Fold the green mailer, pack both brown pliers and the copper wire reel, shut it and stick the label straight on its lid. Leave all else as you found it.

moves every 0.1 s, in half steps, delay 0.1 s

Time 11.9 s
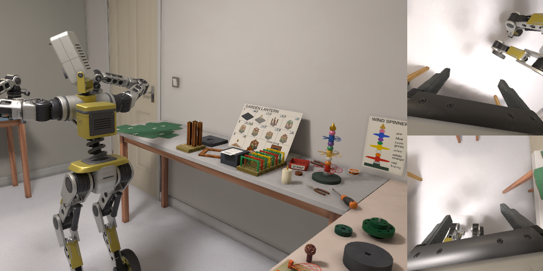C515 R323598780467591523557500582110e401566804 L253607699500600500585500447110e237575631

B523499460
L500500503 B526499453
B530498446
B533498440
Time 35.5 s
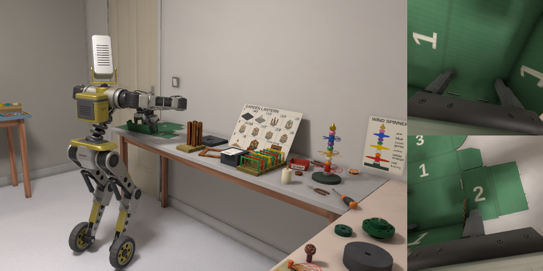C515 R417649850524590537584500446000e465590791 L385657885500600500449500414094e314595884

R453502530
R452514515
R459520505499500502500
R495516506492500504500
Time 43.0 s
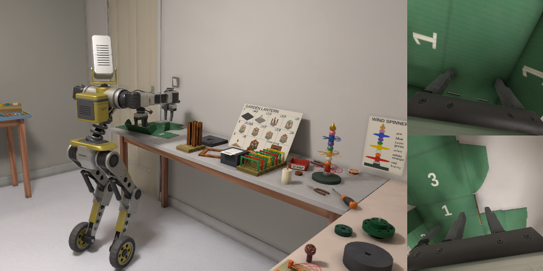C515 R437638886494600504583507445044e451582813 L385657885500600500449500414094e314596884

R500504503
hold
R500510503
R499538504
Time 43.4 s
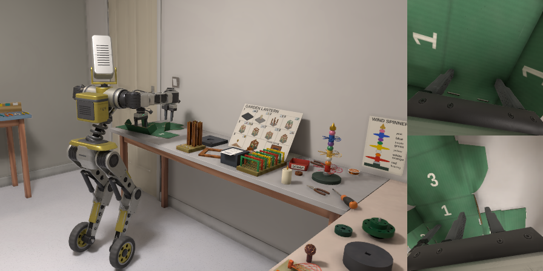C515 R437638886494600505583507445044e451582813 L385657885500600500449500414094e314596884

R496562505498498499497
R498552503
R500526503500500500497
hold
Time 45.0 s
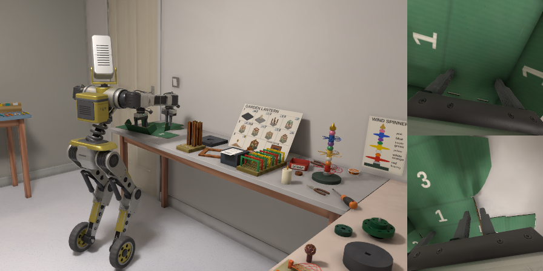C515 R437647887494600504583508445023e450587814 L385657885500600500449500414094e314596884

R500502503500500500497
hold
R500504503500500500497
hold
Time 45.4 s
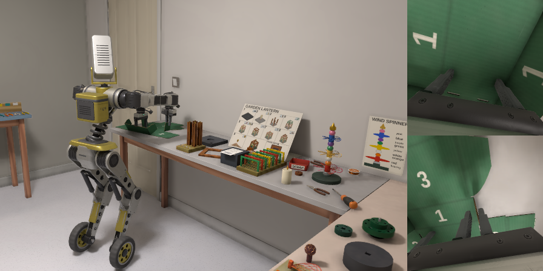C515 R436647887494600504584507445014e450587814 L385657885500600500449500414094e314596884

R503504502499500502497
hold
R500502503500500500497
hold
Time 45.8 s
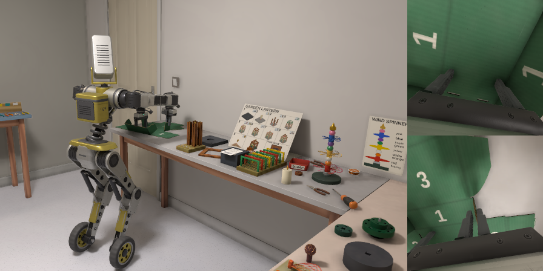C515 R437647887494600504583507445011e450587814 L385657885500600500449500414094e314596884

R500504503500500500497
R503504502
hold
hold
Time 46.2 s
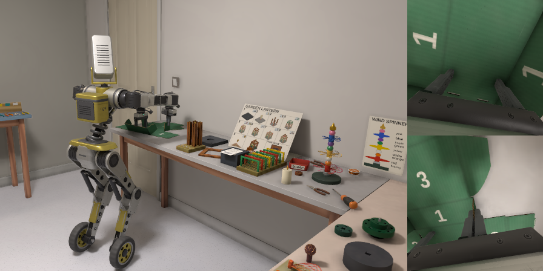C515 R437647886494600504583507445002e450587813 L385657885500600500449500414094e314596884

R497500500501500498500
R493494493506500495508
R486486482513500492500
R478480469520500490500
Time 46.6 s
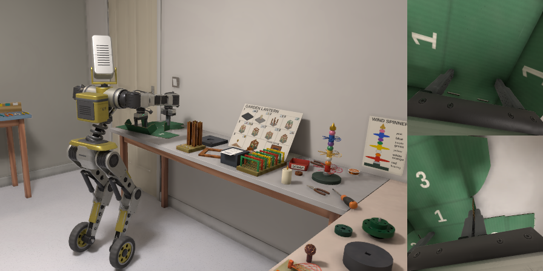C515 R436646885499600509583506445003e452586812 L385657884500600500448500415094e314595884

R468482459521500488508 L497536500
R461488455522500486500
R458502452524500488500
R458518452524500488500
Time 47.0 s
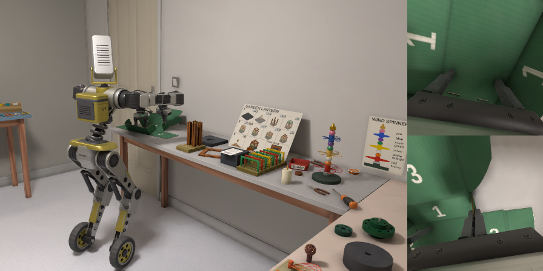C515 R432643877512595527583505444003e460584801 L385657884500600500446500416094e314595884

R460532453523500489500
R463546456519500491508
R472548467512500497500
R486536485504500501508
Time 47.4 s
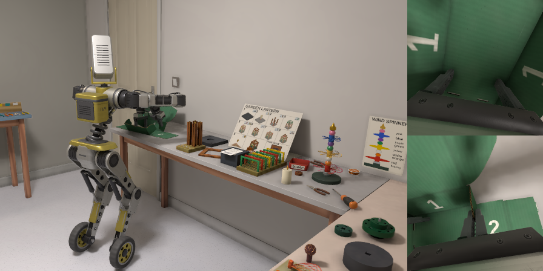C515 R425646868524586545584505446004e464585795 L385657884500600500446500416094e314595884

R494526495
hold
R498520499495500506500
R497520498496500505507
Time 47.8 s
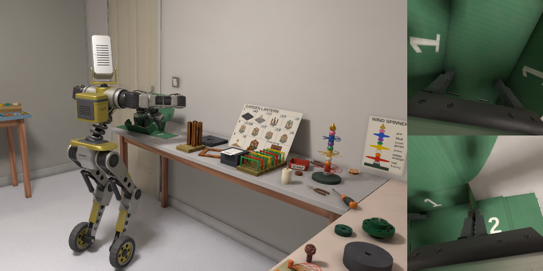C515 R424647867524585547584506445004e464587795 L385657884500600500446500416094e314596884

R495520496499500504500
R492522494502500501500
R490522493502498501500
R492520494500498503500
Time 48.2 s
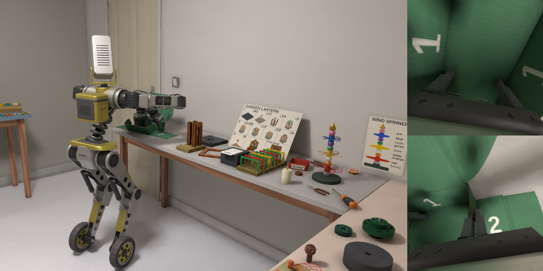C515 R423648866526583549583506445004e464588795 L385657884500600500446500416094e314596884

hold
hold
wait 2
R494516498495500506505 L496490499500500500500
L494444498500504500500
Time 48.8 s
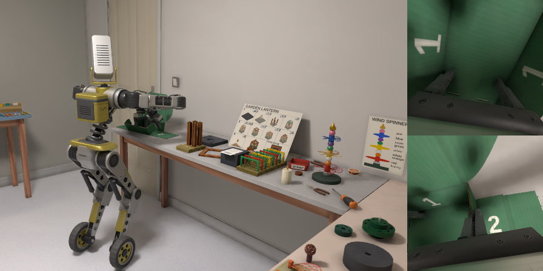C515 R423648866527582550584506446004e464588795 L385657884500600500446500416094e314595884

L490402503501504498500e487444511
R498514496496498505505 L479392512500502500516
L457414533
L438442544
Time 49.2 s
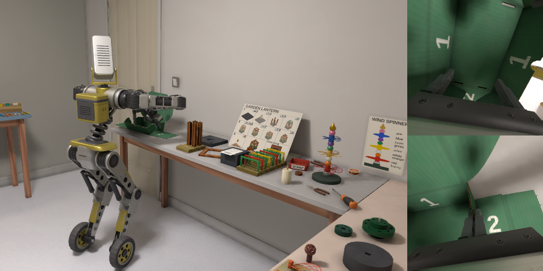C515 R423648866526582551584506446002e464589795 L383640885500600500443500418100e310586886

L440484535496506502500
L456518520494510505500
L477534508494508505500
L493530503
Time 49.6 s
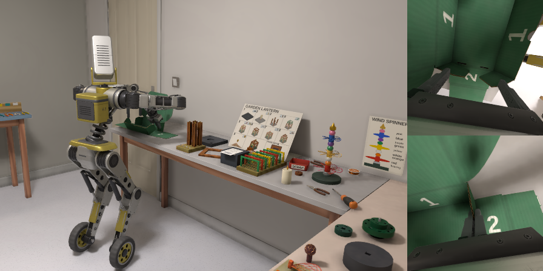C515 R423648866526582550584506446002e464589795 L371635892499600497440497420110e300584886

L501526498
R500514497497502508521 L506522495502496501500
L513522492500494500500
R502502501 L511526491500494500500
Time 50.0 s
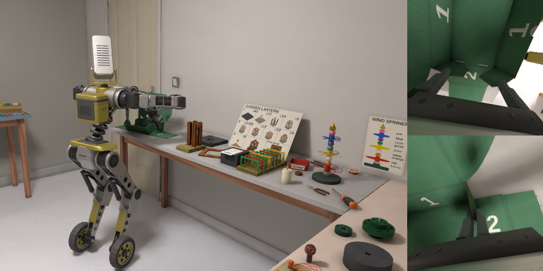C515 R422649866526583549584505447023e463589795 L370638892497600496440495420109e300586886

R502478501493502507500 L507526493
R506452499485502511500 L505526494497498500500
R515432489480502510500 L502526494497498500500
R524428473480500510500 L501526496
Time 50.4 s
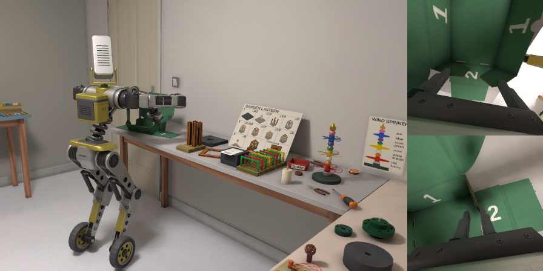C515 R423644865522587544583506445024e464586794 L372638891497600497442496419109e301586886

R541452451480500510500
R554482433480500510495
R563506430480502510500e526490417
R570522434480502510495
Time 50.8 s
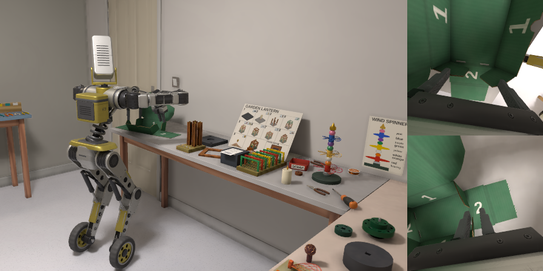C515 R431634855516594531583505444019e469579783 L372638891497600497442496419109e302586886

R572534441477502511500
R572544448477500511496
R563558457480500510500
R551570463480502510497
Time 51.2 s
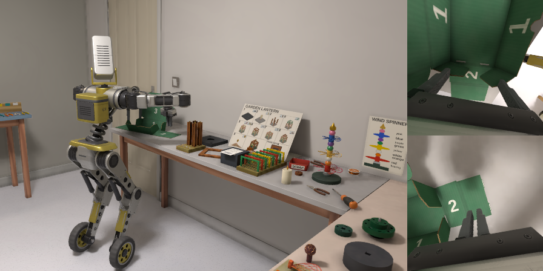C515 R446640842508598516582503443009e472581768 L372638891497600497442496419109e302586886

R532568476480502510500
R513556489481500509497
R501534498489500505500
hold
